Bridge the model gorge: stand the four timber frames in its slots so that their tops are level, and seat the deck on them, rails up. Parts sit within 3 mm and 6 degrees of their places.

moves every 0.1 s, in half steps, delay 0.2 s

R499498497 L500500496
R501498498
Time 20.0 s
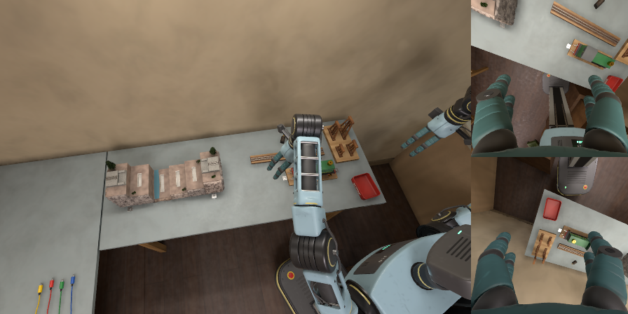C563 R662678352500600500413500450112t519434631i519566631m481566631r481434631e717650306 L546686336500600500587500550112t519566631i519434631m481434631r481566631e546652261

R510498502501504503500
R526500509501510507500
R548502521501520513500e532522492
R571506531500528520500e545534487
R590516539500534524500e555546485 L501498498
R604530546498538530500e562564488
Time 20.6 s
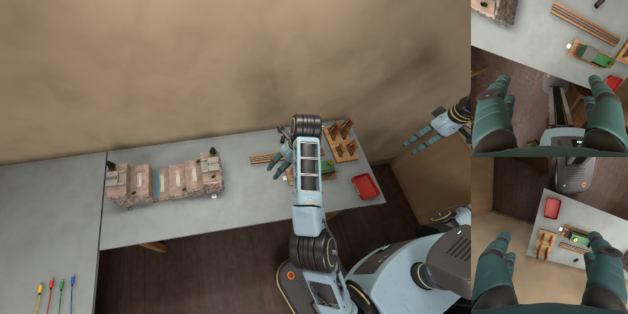C563 R668678356493600500409494458112t519434631i519566631m481566631r481434631e722654305 L546686335500600500587500550112t519566631i519434631m481434631r481566631e546652261

R609548550494540533500e564580493
R607570556489540535500e562596503
R593594556487538536500e556608512
R570618559480534535500e544616524
R537636560477526532500e526616540
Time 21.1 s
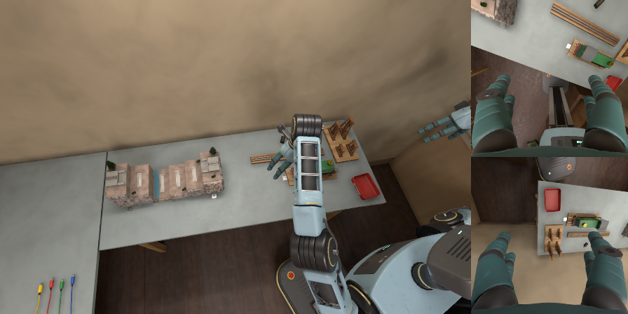C563 R689689367469595500406470485112t519434631i519566631m481566631r481434631e735671304 L546686336500600500587500550112t519566631i519434631m481434631r481566631e546652262

R498646560475518526500e508616556
R456648559474508519500e489614574
R419640554476500509500e468596588
R389624549480490500500e447578597
R373604545487486490500e431550597 Le499498502
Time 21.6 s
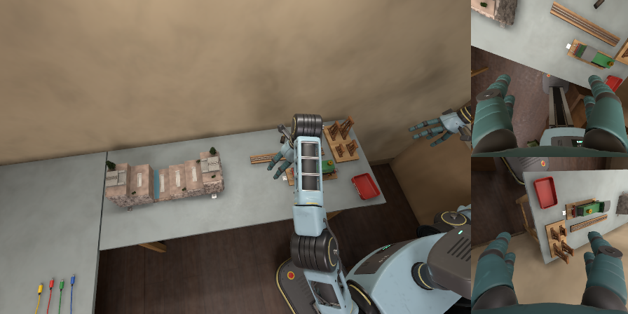C563 R691715378451587490413451503112t519434631i519566631m481566631r481434631e736694316 L546686336500600500587500550112t519566631i519434631m481434631r481566631e546652262

R368582538495482481500e421526594 Le499500502
R371556535503480473500e416496587 Le500506504
R385534533511480465500e412476575
R406516531517484462500e415456563
R427500531524486460500e424448549
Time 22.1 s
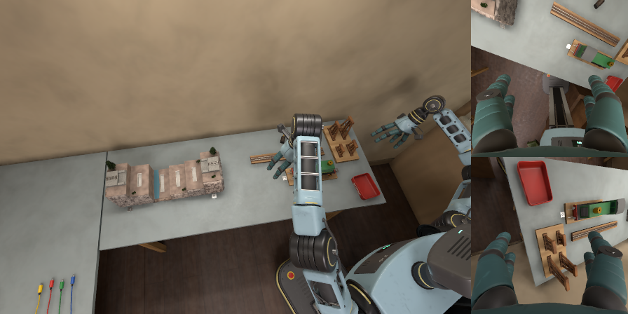C563 R663735388464591479407462495112t519434631i519566631m481566631r481434631e721699334 L546686336500600500587500550112t519566631i519434631m481434631r481566631e546652261

R449488532526490461500e432442536
R466478533527494464500e441442524
R480474531524496469500e452448516
R489474526522498475500e460456511
R496478518517500481500e471466507
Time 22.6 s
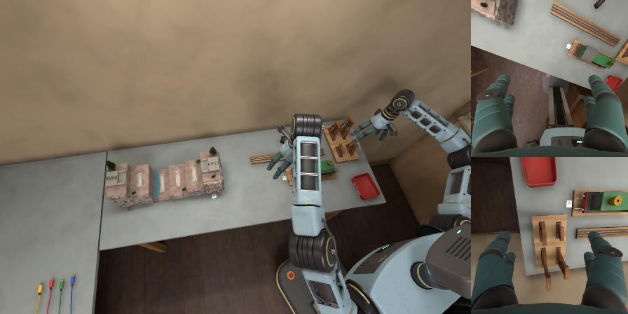C563 R653734396491599492402490484112t519434631i519566631m481566631r481434631e708688342 L546686336500600500587500550112t519566631i519434631m481434631r481566631e546652261

R498484510
R499492502505500493500
hold
R499498497
hold
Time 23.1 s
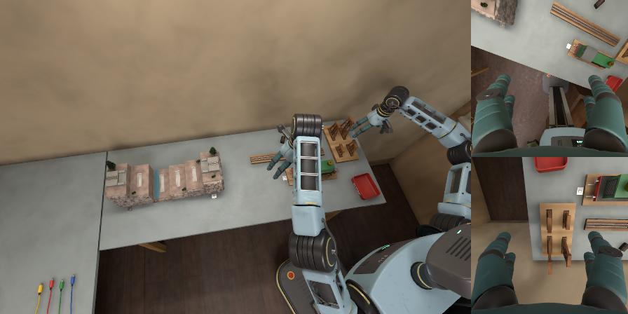C563 R652731399500600500401500483112t519434631i519566631m481566631r481434631e704684342 L546686336500600500587500550112t519566631i519434631m481434631r481566631e546652262

hold
hold
hold
R500498496
R499496493
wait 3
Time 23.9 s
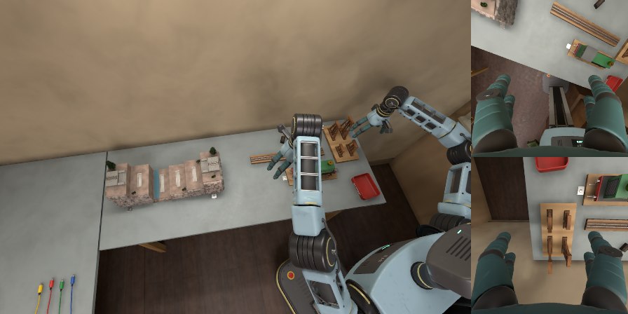C563 R652731398500600500401500483112t519434631i519566631m481566631r481434631e704684342 L546686336500600500587500550112t519566631i519434631m481434631r481566631e546652262

R500526496t500502500i500498500m500498500r500502500 L518520499500496500500t500498500i500502500m500502500r500497500
R500554496t500512500i500488500m500488500r500512500 L540540504500492500500t500488500i500512500m500512500r500488500
R501584494502500501500 L564566508500488500500t500488500i500512500m500512500r500488500
R501594494t500511500i500489500m500489500r500511500 L580580511500484500500t500489500i500511500m500511500r500489500e514500508
R501584494t500511499i500490499m500490499r500510499 L588590513503482499500t500489500i500511500m500511500r500489500e520500515
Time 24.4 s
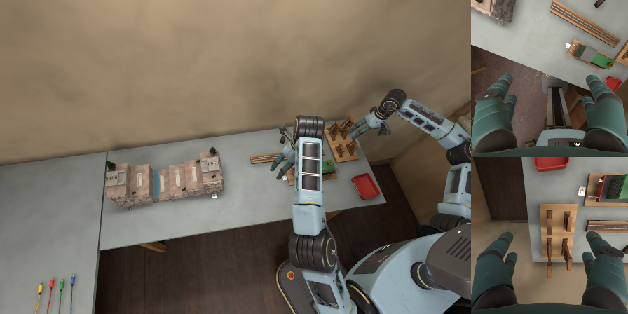C563 R652740398500600500401500483095t519445631i519556632m481556632r481444632e705686342 L553693337500600499584501554095t519555631i519444631m481444631r481556631e546652262

R500564496t500511500i500489500m500489500r500511500 L592594514503482499500t500489500i500511500m500511500r500489500
R500536496t500511500i500489500m500489500r500511500 L590594513503482499500t500489500i500511500m500511500r500489500
Rt500512500i500488500m500488500r500512500 L592596514501482498500t500489500i500511500m500511500r500489500
Rt500512500i500489500m500489500r500511500 L592594514501482498500t500489500i500511500m500511500r500489500
Rt500512500i500489500m500489500r500511500 L592596514501482498500t500489500i500511500m500511500r500489500
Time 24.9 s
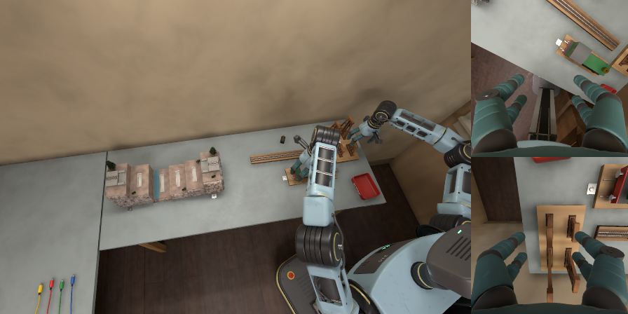C563 R652751398500600500401500483067t519459631i519543631m481543631r481457631e706690343 L570711340499600500577501563067t519541631i519457631m481457631r481543631e551653266

R499498497t500512500i500488500m500488500r500512500 L592596514501482498500t500488500i500511500m500511500r500488500e551524544
Rt500512500i500488500m500488500r500512500 L592594514503482499500t500488500i500512500m500512500r500488500e547534547
Rt500505500i500488500m500488500r500512500 L587588512503482499500t500492500i500512500m500512500r500488500e536544548
Rt500506500i500494500m500494500r500506500 L580580511503484499500t500494499i500506499m500506499r500494499e522556549
Rt500503500i500494500m500494500r500506500 L564566508501486498500i500506499m500506499r500494499e519550541
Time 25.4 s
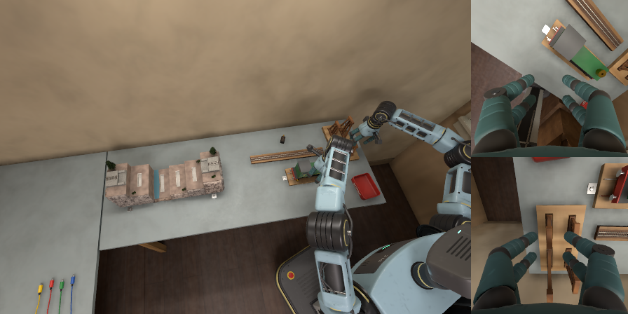C563 R652751398500600500401500483033t519477631i519526632m481526632r481474632e706690343 L589731344499600500568501573034t519524631i519473632m481473632r481526632e560659275

Rt500508498i500490497m500490497r500510497 L548550506501490498500t500496499i500506499m500506499r500494499e516542533
Rt500501499i500498499m500498499r500502499 L528528501t500490498i500515496m500515496r500486496e511528520
Rt500499500i500499500m500499500r500501500 L513512499t500497500i500505499m500505499r500495499e504516511
Ri500502501m500502501r500498501 Lt500502501i500499501m500498501r500502501e502508505
Rt500499501 Li500494502m500494502
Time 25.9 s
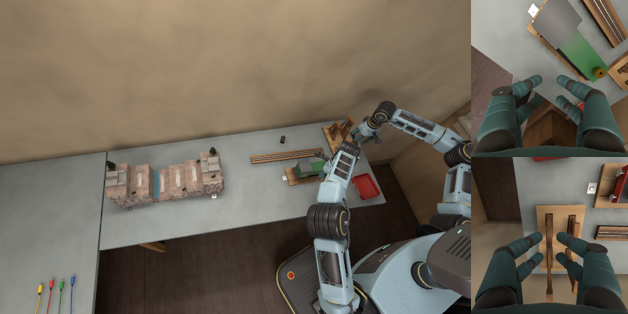C563 R652751398500600500401500483023t519480631i519519631m481519631r481481631e706690343 L599741346500600500563500578014t519516630i519485629m481485629r481515629e563666280

hold
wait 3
L498498495
hold
L498498495
hold
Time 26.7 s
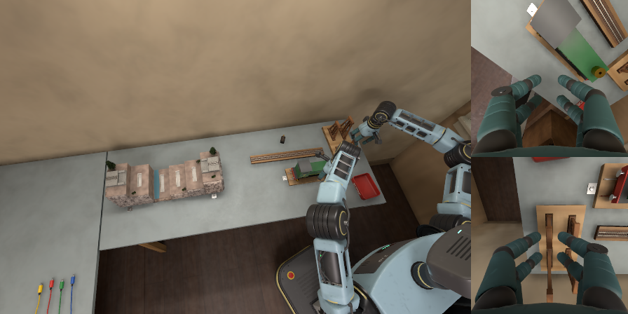C563 R652751398500600500401500483024t519480631i519520631m481520631r481480631e706690343 L599741346500600500563500577024t519520631i519480631m481480631r481520631e562666280

hold
R501510498
R500522500498500499500
R500536500
R500540500
R499536497
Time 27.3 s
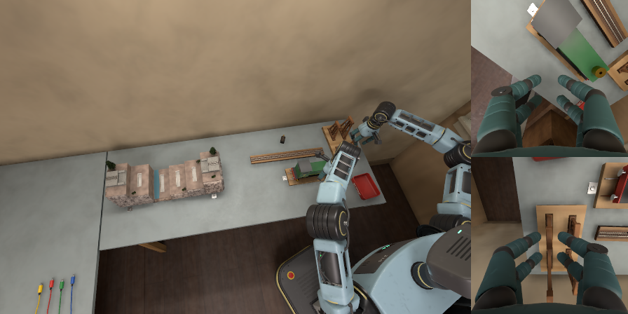C563 R652753398500600500401500483024t519480631i519520631m481520631r481480631e706691343 L599741346500600500563500577024t519520631i519480631m481480631r481520631e562666280

R500526496
R500514496
hold
hold
hold
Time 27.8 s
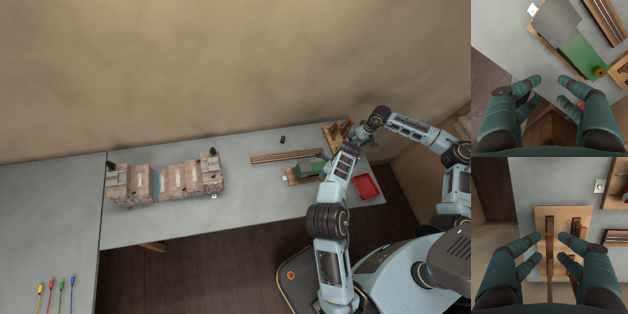C563 R652760398500600500401500483024t519480631i519520631m481520631r481480631e705693344 L599741346500600500563500577024t519520631i519480631m481480631r481520631e562666280

Rt500505500i500495500m500495500r500505500
hold
Rt500506500i500495500m500495500r500505500
Rt500506500i500495500m500495500r500505500
Rt500506500i500495500m500495500r500505500
Rt500506500i500495500m500495500r500505500
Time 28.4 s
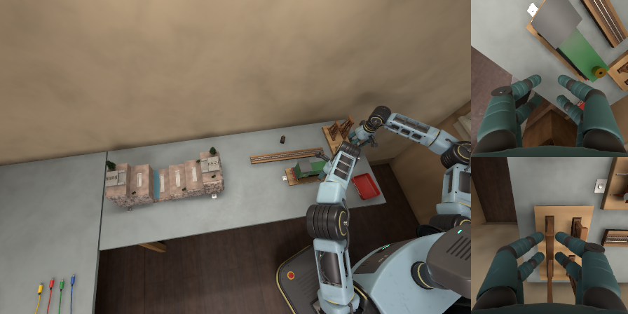C563 R652760398500600500401500483014t519486631i519515631m481515631r481485631e705693344 L599741346500600500563500577024t519520631i519480631m481480631r481520631e562666280

Rt500500499i500500499m500499500r500502500
Rt500507497i500490496m500490496r500509496
Rt500513494i500480491m500481491r500518491
Rt500518491i500473486m500474486r500525486
hold
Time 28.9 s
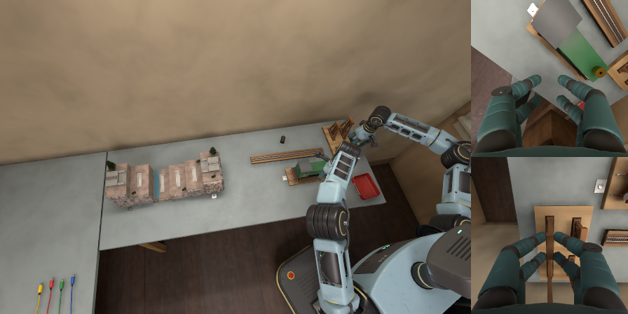C563 R652760398500600500401500483007t519490631i519513631m481512631r481489631e705693344 L599741346500600500563500577024t519520631i519480631m481480631r481520631e562666280

R499496497t500516492i500475487m500476487
R499492497 L496498494
R499476497 L476496485
R499456497500496500500 L453492473
R499440497500484500500 L424490458
R498430495500468500500 L403488447
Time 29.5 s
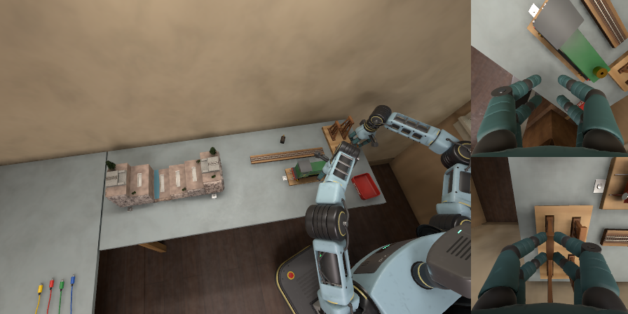C563 R653756398500600499402500482006t519490631i519512631m481511631r481489630e705692343 L595740344500600500563500577024t519520631i519480631m481480631r481520631e560664279

R500432496500458500500 L392488442
R499434497502452501500e497476497 L389486440499500502500
R499436497500452500500 L387486439
R499436497500452500500 L388486442e433484433
R498438495500452500500 L393486444e434494436
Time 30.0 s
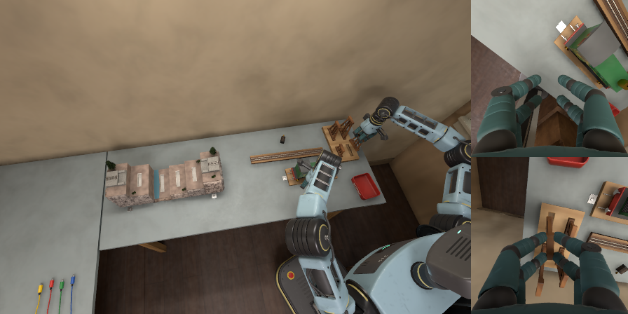C563 R652743398500600500410500456006t519490631i519512631m481511631r481489630e706688343 L575738333500600501563499578024t519520631i519480631m481480631r481520631e543659267

R496438494500452500500 L404488449e435508443
R492438492500452500500 L424490458e444516454
R489438491500452500500 L444494469e455520467
R486440487501452498500 L467496481e472516483
R482442486501452498500
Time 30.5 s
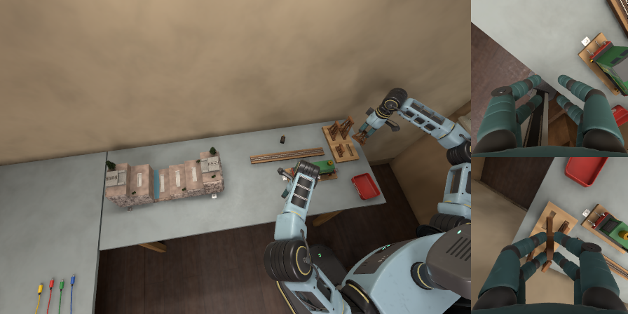C563 R651729397500600499433499426006t519490631i519512631m481511631r481489630e704684342 L556736324500600501563499578024t519520631i519480631m481480631r481520631e530659255

R478444481500450500500
R474448480500450500500
R469452476500450500500
R466454474500452500500
R463460470500452500500
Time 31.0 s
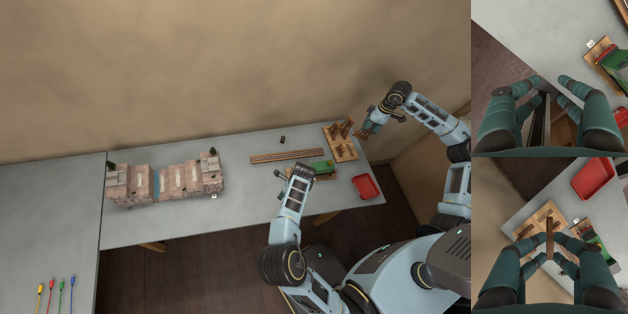C563 R646719394500600500463500407006t519490631i519512631m481511631r481489630e701680343 L555736323500600500563500578024t519520631i519480631m481480631r481520631e529660253

R459462469500452500500
R458468466500452500500
R454472465500452500500
R454476465500452500500
R453480464500452500500
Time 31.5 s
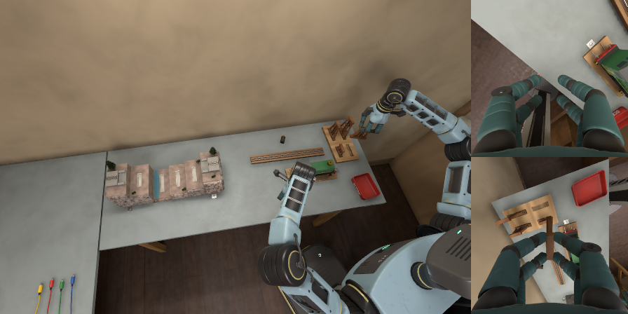C563 R638712389500600500493500400006t519490631i519512631m481511631r481489630e697677343 L555736323500600500563500578024t519520631i519480631m481480631r481520631e529660253

R451484463500452500500
R451488463500452500500 L499500497
R451488463500452500500
R452490461499452502500
R452490461499450502500t500515493i500475486m500475486r500523488
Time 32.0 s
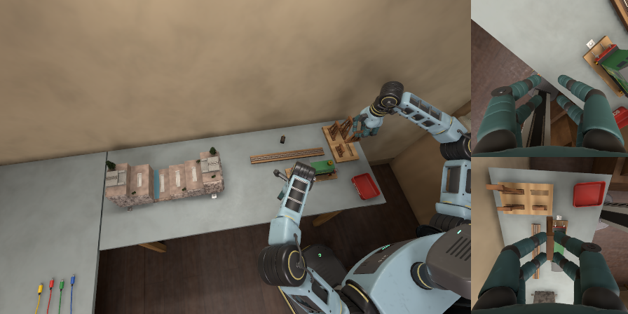C563 R628709382501600500528500404006t519490631i519512631m481511631r481489630e691675344 L555736323500600500563500578024t519520631i519480631m481480631r481520631e529660254

R452490461499450502500
R451490463500452500500e465488500
R451490463500452500500
R451490463500452500500
R451490463500452500500
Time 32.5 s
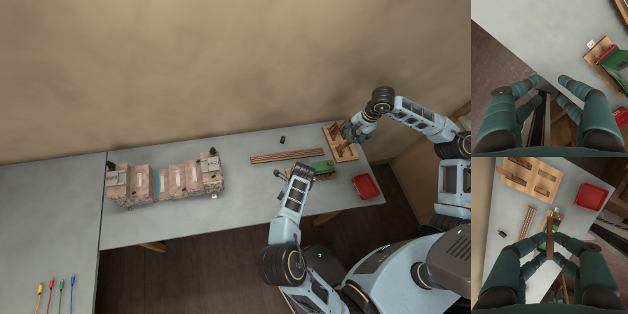C563 R617707374501600500562500422006t519490631i519512631m481511631r481489630e685674344 L554736323500600500563500578024t519520631i519480631m481480631r481520631e529660254

R451490463500452500500
R451490463499452502500
R452490461499452502500
R452490461499452502500
R453488462502452501500
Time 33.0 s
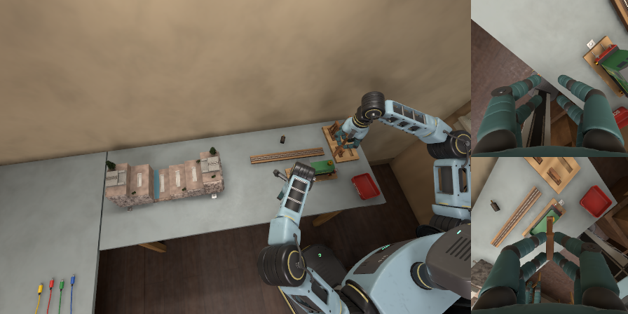C563 R607705366500600500585499448006t519490631i519512631m481511631r481489630e677672344 L554736323500600500563500578024t519520631i519480631m481480631r481520631e529660254

R453490464500452500500
R454490465500454500500
R459492469500458500500
R473494477499472502500
hold
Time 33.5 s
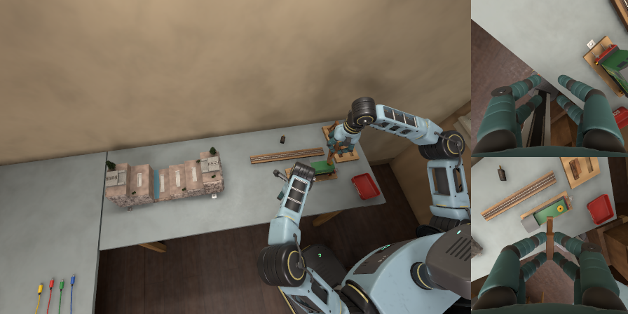C563 R597703360501600500598499478006t519490631i519512631m481511631r481489630e669671343 L554736323500600500563500578024t519520631i519480631m481480631r481520631e529660253

hold
R501498498500498500500
hold
R501500498
hold
